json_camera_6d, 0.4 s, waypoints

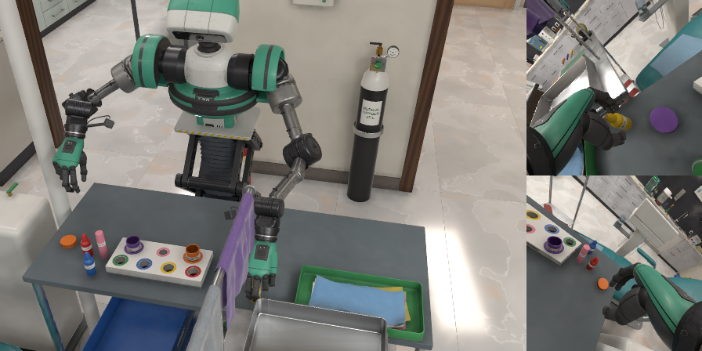R -552 23 1580, -1 81 59, -20 58 -79, 40, tips 15 19 125, 24 74 125, 6 75 125, -10 40 66, -21 39 59. L -19 298 1401, 0 81 59, 20 -58 79, 43, tips 15 -18 124, 24 -76 126, 6 -76 125, -10 -40 66, -22 -39 60. Base. Camera 1115, 1 -81 -59
{"right": {"position": [-0.552, 0.023, 1.580], "rotation": [0.980, 0.127, -0.154, -0.199, 0.575, -0.794], "gripper": 0.040, "thumb": [0.015, 0.019, 0.125], "index": [0.024, 0.074, 0.125], "middle": [0.006, 0.075, 0.125], "ring": [-0.010, 0.040, 0.066], "little": [-0.021, 0.039, 0.059]}, "left": {"position": [-0.019, 0.298, 1.401], "rotation": [-0.980, -0.114, 0.161, 0.198, -0.576, 0.793], "gripper": 0.043, "thumb": [0.015, -0.018, 0.124], "index": [0.024, -0.076, 0.126], "middle": [0.006, -0.076, 0.125], "ring": [-0.010, -0.040, 0.066], "little": [-0.022, -0.039, 0.060]}, "base": [0.000, 0.000, 0.000]}

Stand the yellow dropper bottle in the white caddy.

{"right": {"position": [-0.552, 0.023, 1.580], "rotation": [0.980, 0.127, -0.154, -0.199, 0.575, -0.794], "gripper": 0.040, "thumb": [0.015, 0.019, 0.125], "index": [0.024, 0.075, 0.125], "middle": [0.006, 0.075, 0.125], "ring": [-0.010, 0.041, 0.066], "little": [-0.021, 0.039, 0.060]}, "left": {"position": [-0.019, 0.298, 1.400], "rotation": [-0.980, -0.114, 0.162, 0.198, -0.576, 0.793], "gripper": 0.032, "thumb": [0.015, -0.023, 0.124], "index": [0.024, -0.069, 0.126], "middle": [0.006, -0.071, 0.125], "ring": [-0.010, -0.040, 0.065], "little": [-0.021, -0.039, 0.059]}, "base": [0.000, 0.000, 0.000]}
